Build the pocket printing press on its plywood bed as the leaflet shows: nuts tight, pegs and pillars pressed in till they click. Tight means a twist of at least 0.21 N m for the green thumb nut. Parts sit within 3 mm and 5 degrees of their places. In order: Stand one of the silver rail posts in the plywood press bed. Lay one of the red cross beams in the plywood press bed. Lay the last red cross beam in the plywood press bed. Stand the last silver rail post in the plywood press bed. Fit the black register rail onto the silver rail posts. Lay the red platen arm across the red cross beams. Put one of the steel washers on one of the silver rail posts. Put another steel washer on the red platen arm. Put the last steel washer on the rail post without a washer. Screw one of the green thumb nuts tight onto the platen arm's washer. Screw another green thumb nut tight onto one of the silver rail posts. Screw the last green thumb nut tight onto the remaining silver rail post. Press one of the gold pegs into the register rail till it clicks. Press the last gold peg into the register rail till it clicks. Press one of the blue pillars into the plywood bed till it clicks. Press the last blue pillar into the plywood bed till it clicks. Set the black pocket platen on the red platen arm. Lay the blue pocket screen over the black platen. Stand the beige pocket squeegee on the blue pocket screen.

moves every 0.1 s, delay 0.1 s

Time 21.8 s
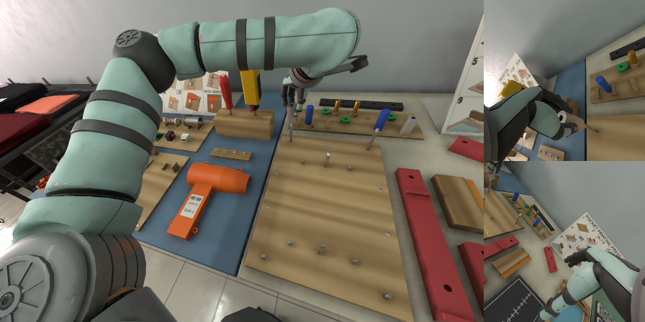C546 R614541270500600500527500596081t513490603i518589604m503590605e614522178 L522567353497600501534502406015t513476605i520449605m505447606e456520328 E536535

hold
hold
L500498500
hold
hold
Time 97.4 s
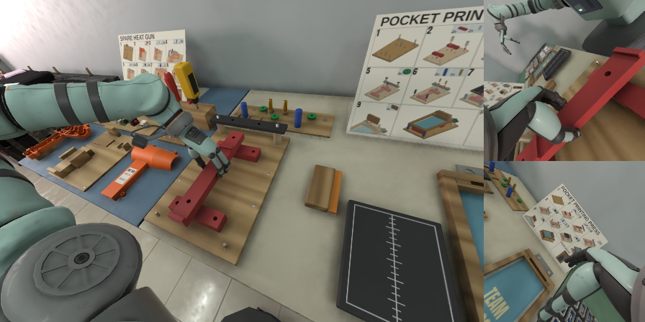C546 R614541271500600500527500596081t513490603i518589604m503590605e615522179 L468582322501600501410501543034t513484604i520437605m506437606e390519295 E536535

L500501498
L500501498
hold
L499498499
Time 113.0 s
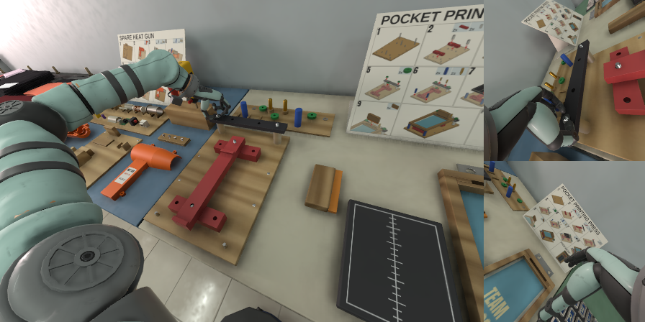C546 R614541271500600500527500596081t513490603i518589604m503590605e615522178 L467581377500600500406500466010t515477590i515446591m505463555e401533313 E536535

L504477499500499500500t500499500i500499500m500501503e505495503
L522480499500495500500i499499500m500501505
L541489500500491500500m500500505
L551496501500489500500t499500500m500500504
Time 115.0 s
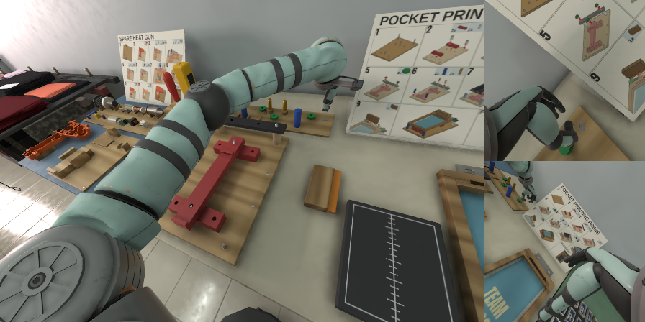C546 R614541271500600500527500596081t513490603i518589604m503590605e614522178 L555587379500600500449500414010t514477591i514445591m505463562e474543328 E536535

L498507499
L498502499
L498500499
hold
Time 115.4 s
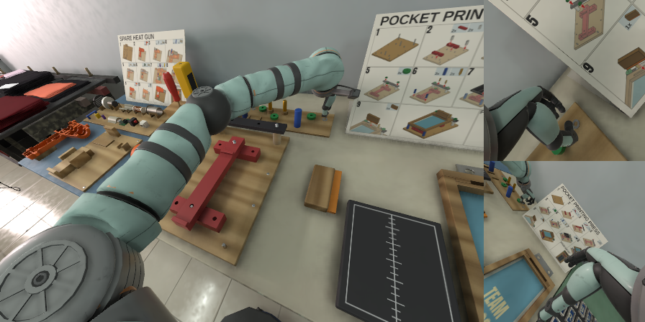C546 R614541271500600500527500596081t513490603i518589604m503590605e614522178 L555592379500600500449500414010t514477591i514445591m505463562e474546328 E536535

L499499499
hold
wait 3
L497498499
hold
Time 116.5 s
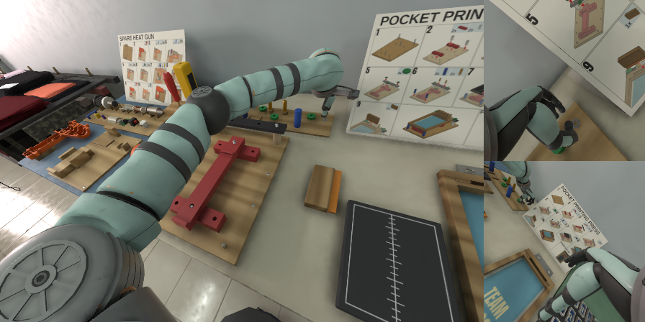C546 R614541271500600500527500596081t513490603i518589604m503590605e614522178 L555592379500600500449500414010t514477591i514445591m505463562e474546328 E536535

L497513499
L498512499
L498508499
L498504499
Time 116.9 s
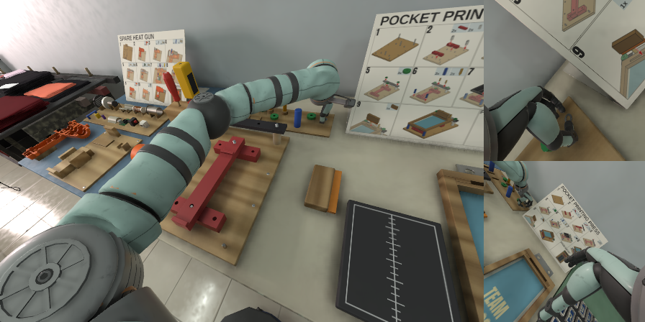C546 R614541271500600500527500596081t513490603i518589604m503590605e614522178 L554598379500600500449500414010t514477591i514445591m505463562e473549328 E536535

L498502498
hold
Li500500501
hold
L499501499
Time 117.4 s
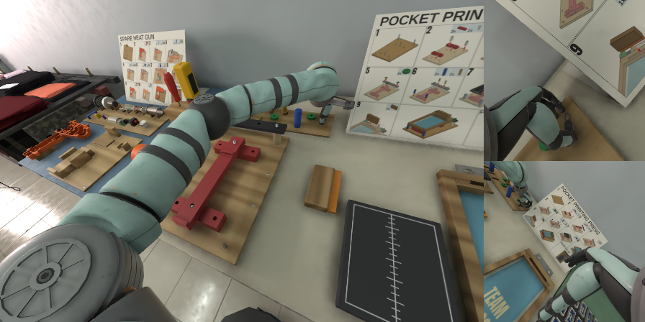C546 R614541271500600500527500596081t513490603i518589604m503590605e615522179 L554599379501600500449501414009t514476590i515445591m505463562e473549329 E536535

Lt501501501
Lt501498500i500502501
Lt500496500i500504501
hold
Li500504501
Lt500498501i500504501
Li500504501
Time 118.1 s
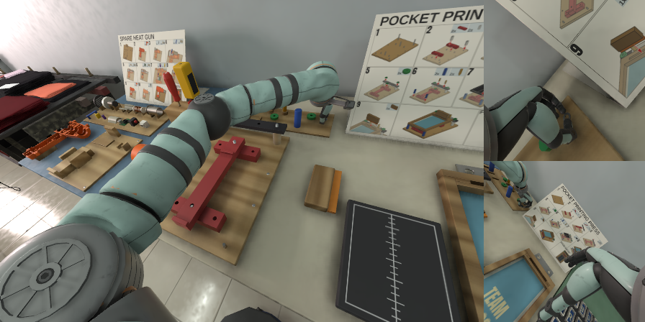C546 R614541271500600500527500596081t513490603i518589604m503590605e614522179 L554599379501600500449501414005t514473590i515448591m505463562e473549329 E536535

Lt500501499i500501499
Lt501499498i501502498m500500497
hold
L498497499t501497500i501503500
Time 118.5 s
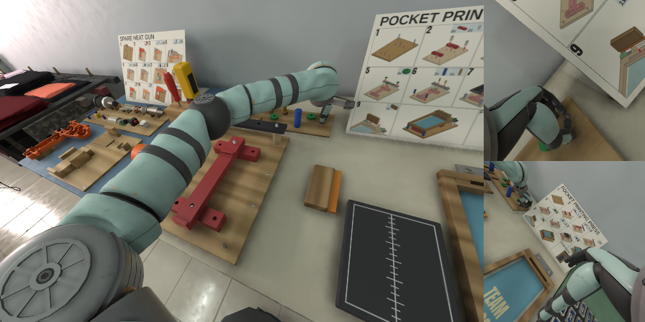C546 R614541271500600500527500596081t513490603i518589604m503590605e614522179 L554599379501600500449501414004t514473590i515449591m505463562e473549329 E536535

L498493499i500503500m500500497
L499490499
L499488499t500497499i500504499m500500497
L499488499
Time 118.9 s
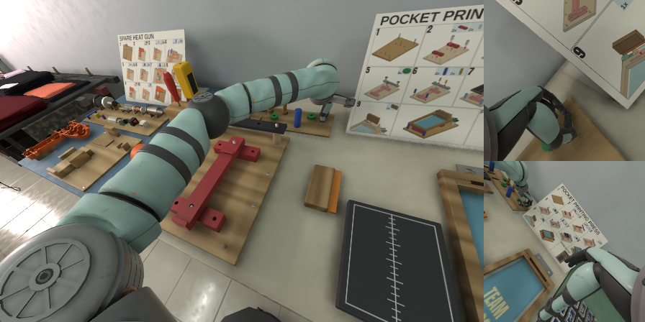C546 R614541271500600500527500596081t513490603i518589604m503590605e614522178 L554597379500600500449500414003t515473590i515450591m505463558e473548329 E536535

L498490499m500500498
L498494499t500498499i501502499
L499496499m500500501
Li500502499
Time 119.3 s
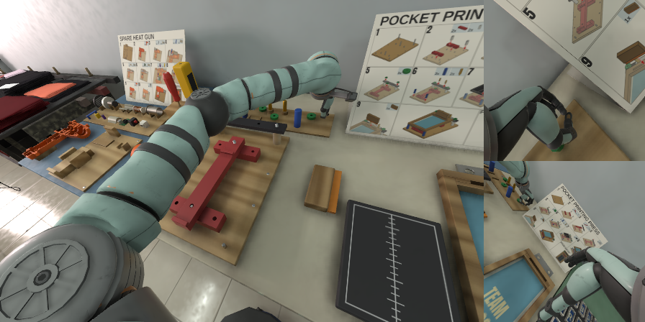C546 R614541271500600500527500596081t513490603i518589604m503590605e614522178 L554593379500600500449500414003t515473591i515450592m505463555e473547329 E536535

hold
hold
L494487497500499500500
L488474495500498500500e492484503
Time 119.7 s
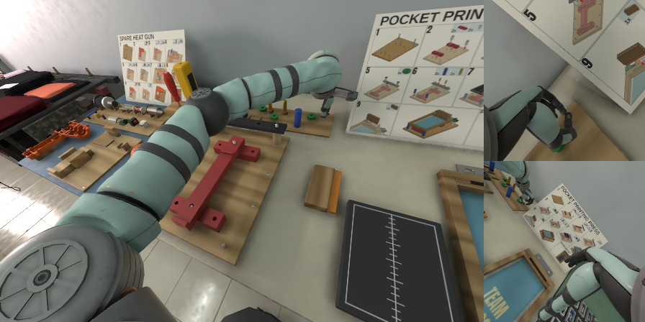C546 R614541271500600500527500596081t513490603i518589604m503590605e614522178 L554593379500600500449500414003t515473591i515451592m505463557e473547329 E536535

L477468490500494500500
L466467485500491500500
L457471482500489500500
L454477481499488501500t500497499i501503499
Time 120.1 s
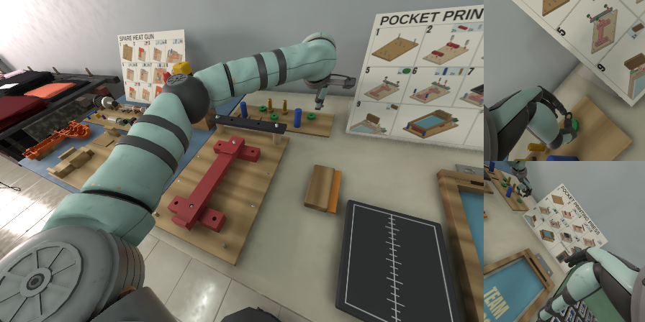C546 R614541271500600500527500596081t513490603i518589604m503590605e614522178 L547583376501600501455501411003t515473591i515451592m505463557e462538331 E536535

L452484480499487501500
L451490479499487501500t500496498i501504498
L449495479499486501500m500500499
L449498479498486501500
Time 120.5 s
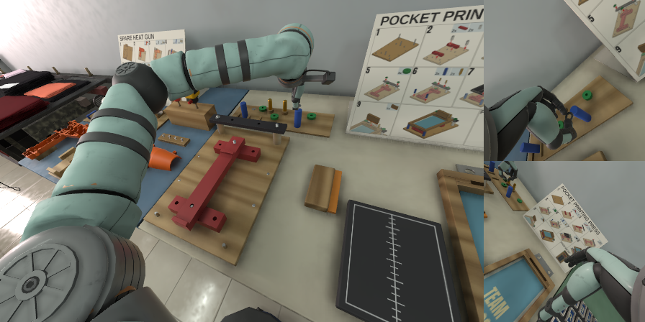C546 R614541271500600500527500596081t513490603i518589604m503590605e615522178 L528574368501600502472502404003t515473591i516451592m505463557e444531331 E536535

L449499479498486501500
L449499479499486501500m500500499
L450499479499486501500
L450500479499487501500
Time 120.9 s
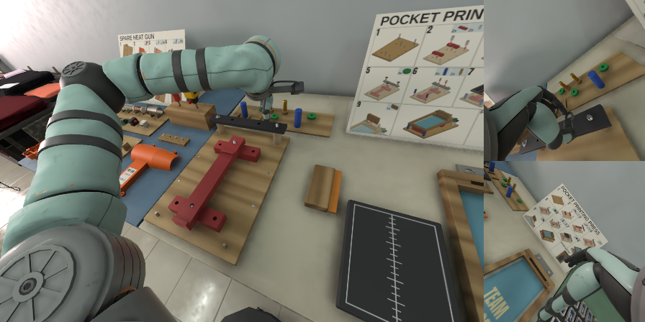C546 R614541271500600500527500596081t513490603i518589604m503590605e615522178 L503574358501600501495501400003t515473591i516451592m505463556e426526326 E536535

L453503480499487501500
L458508482499488501500
L472515488499492501500
L486519494
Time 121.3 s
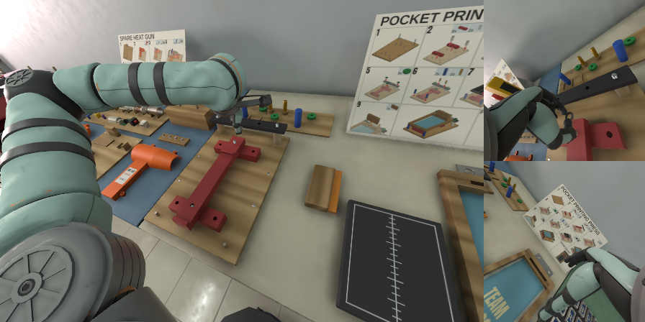C546 R614541271500600500527500596081t513490603i518589604m503590605e615522179 L483576350501600501513501401003t515473591i516451592m505463555e411525319 E536535

L495513498
L499506500
L500502499500499500500
hold
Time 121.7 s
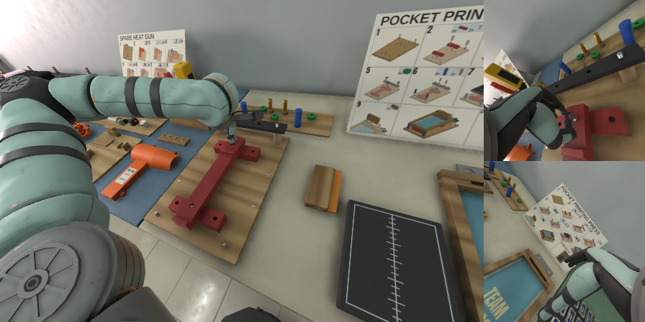C546 R614541271500600500527500596081t513490603i518589604m503590605e615522179 L480582349500600500516500401003t515473591i516451592m505463555e409526318 E536535

hold
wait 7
L500499499
hold
hold
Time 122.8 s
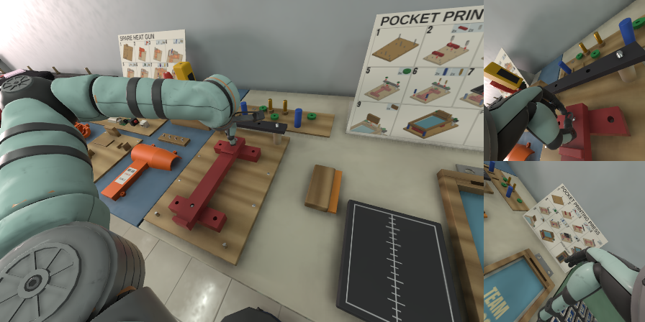C546 R614541271500600500527500596081t513490603i518589604m503590605e615522179 L480583349500600500517500401003t515473591i516451592m505463555e410526318 E536535

hold
L499499500
L499500500
L499501499
L499501499
L499501499
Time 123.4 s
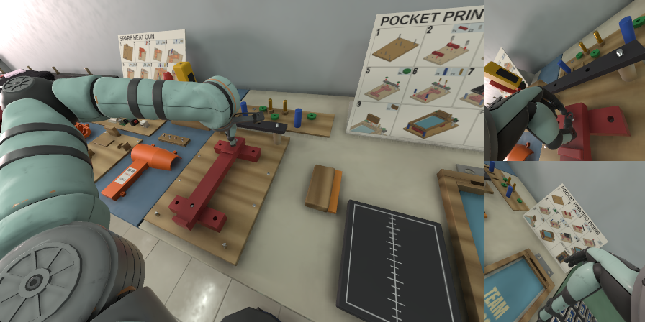C546 R614541271500600500527500596081t513490603i518589604m503590605e615522179 L480583349500600500517500401003t515473591i516451592m505463555e410526318 E536535

L500502499
L500503499
L500503499
hold
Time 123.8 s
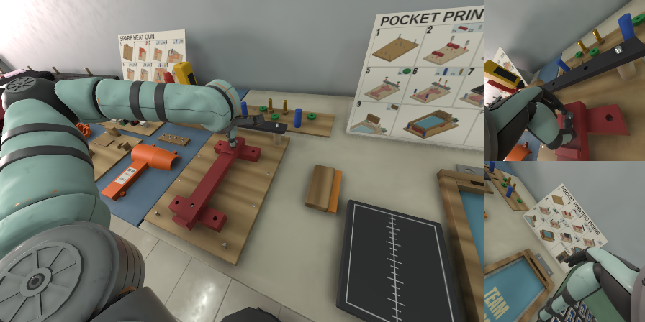C546 R614541271500600500527500596081t513490603i518589604m503590605e615522179 L480585349500600500517500401003t514473591i516451592m505463555e410527319 E536535

hold
Lt500497499i500503499
L499499500t500499500i500501500
Lt500501500i500499500
Lt500502500i500498500
Lt500502500i500497500
Lt500503500i500497500
Lt500504500i500496500
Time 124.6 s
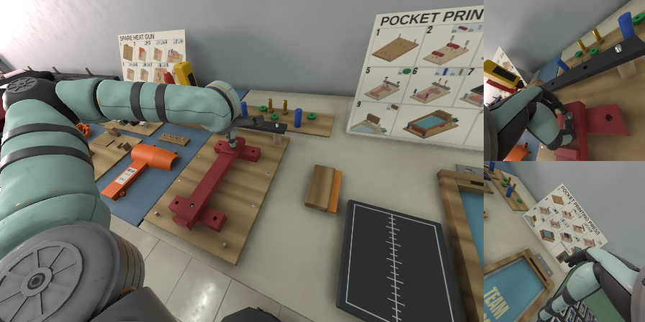C546 R614541271500600500527500596081t513490603i518589604m503590605e615522179 L480585349500600500517500401005t514474590i516450591m505463555e410527319 E536535

Lt500503500i500496500
L500497499t500501500
L500488499i500499500
L500478501t500499500i499499500m500500502
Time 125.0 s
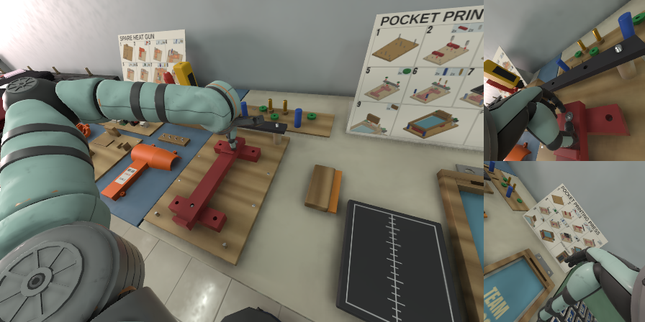C546 R614541271500600500527500596081t513490603i518589604m503590605e615522179 L480585349500600500517500401011t514478590i516445591m505463555e410527319 E536535

L503476513500501500500i499500500m500500505
L507480527500503500500m500500505
L510489539500504500500m500500504e514499508
L512496546500504500500m500500503
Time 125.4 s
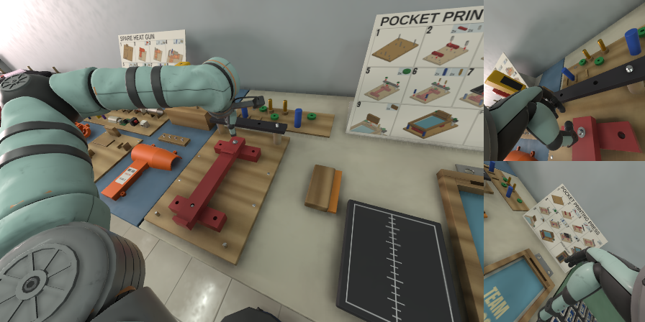C546 R614541271500600500527500596081t513490603i518589604m503590605e615522179 L481577355500600500515500401010t514477590i515445591m505463559e411526319 E536535

L512498548501504500500
L512499548501504499500
L512499547501504499500
L512499547502504499500
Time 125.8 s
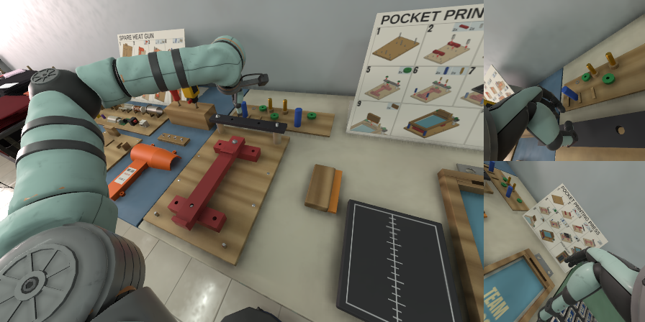C546 R614541271500600500527500596081t513490603i518589604m503590605e615522178 L487576376500600499509499400010t514477590i515445591m505464562e419527323 E536535

L512499548502504500500
L512500548502504500500
L512503546502504499500
L511509542502504499500
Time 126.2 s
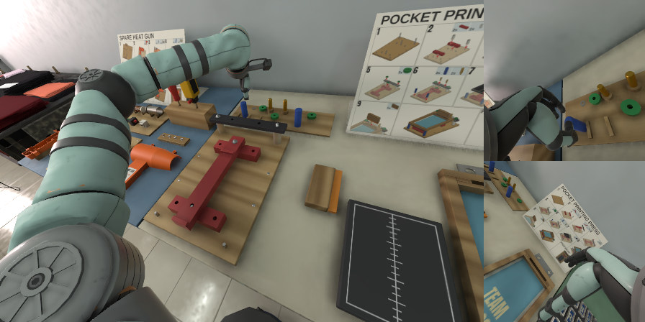C546 R614541271500600500527500596081t513490603i518589604m503590605e615522178 L492576397500600499503499400010t514477590i515445591m505464562e432532329 E536535

L507519528
L503528513502501500500
L501528505
L500524500
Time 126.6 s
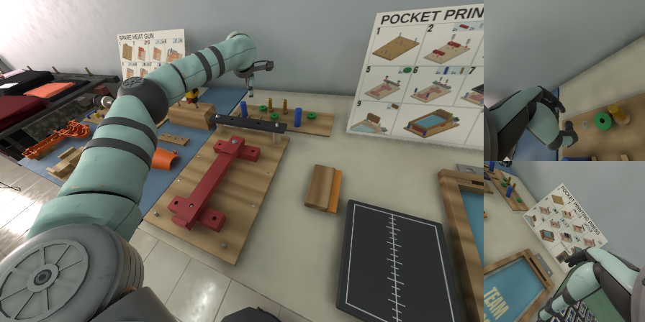C546 R614541271500600500527500596081t513490603i518589604m503590605e614522178 L496584410500600499500499400010t514477590i515445591m505464562e443539332 E536535

L499515499
L499506499
Le505499500
hold
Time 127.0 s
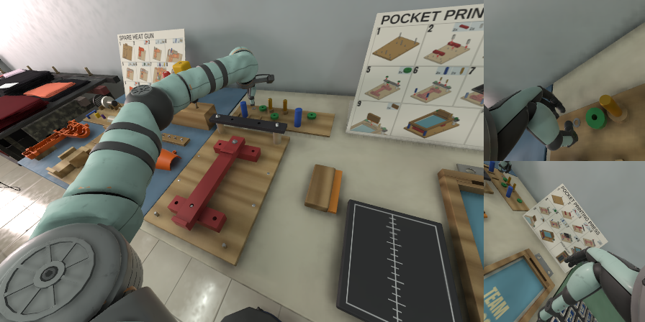C546 R614541270500600500527500596081t513490603i518589604m503590605e615522178 L496591411500600500499500400010t514477590i515445591m505464562e444542332 E536535

L500498498
hold
L499499499
hold
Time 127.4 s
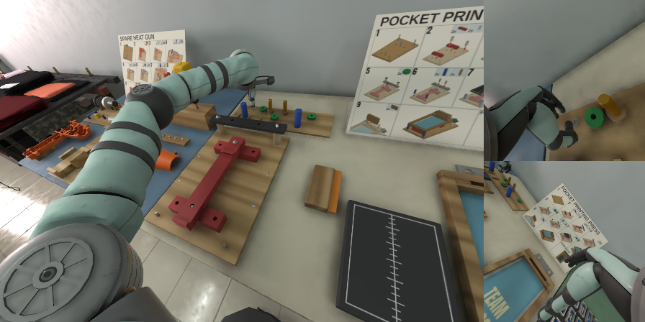C546 R614542271500600500527500596081t513490603i518589604m503590605e615522178 L496592411500600500499500400010t514477590i515445591m505464562e444542332 E536535

L499499499
L500504498
L500510498
L500513499
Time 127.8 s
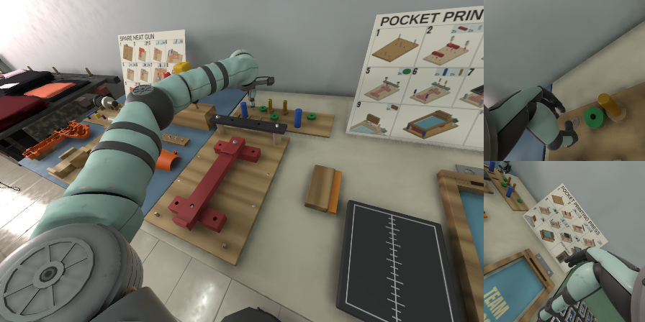C546 R614541271500600500527500596081t513490603i518589604m503590605e615522178 L496593411500600500499500400010t514477590i515445591m505464562e444542332 E536535

L500512499
L499508499
L499504498
L499502498
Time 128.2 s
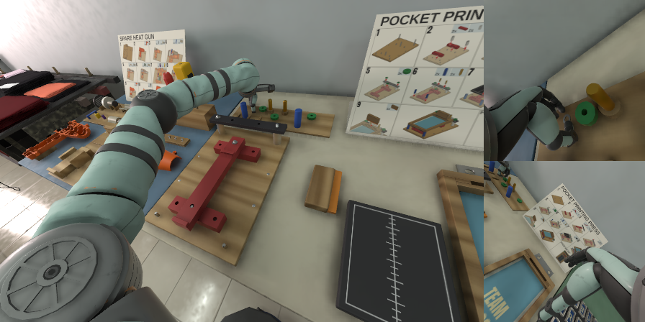C546 R614541271500600500527500596081t513490603i518589604m503590605e615522178 L496599411500600500499500400010t514477590i515445591m505464562e445545332 E536535

hold
Li500500501
hold
Lt501501501i500499502
hold
Lt501498501i500501502
Lt500496501i500504501
hold
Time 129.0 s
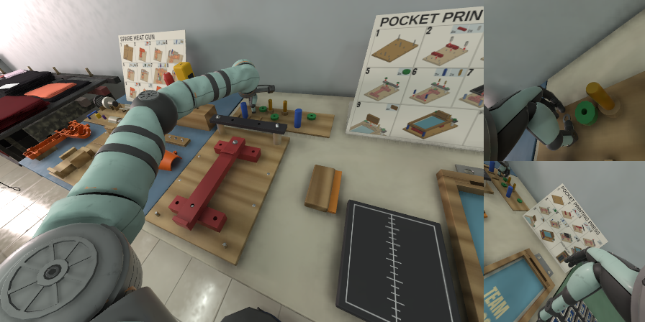C546 R614542271500600500527500596081t513490603i518589604m503590605e615522179 L496599411500600501499501400009t514476590i515445591m505464562e445545333 E536535

Lt500497500i500505500
Lt500498500i500504501
Lt500502500i500501500
Lt500499499i500502499m500500499
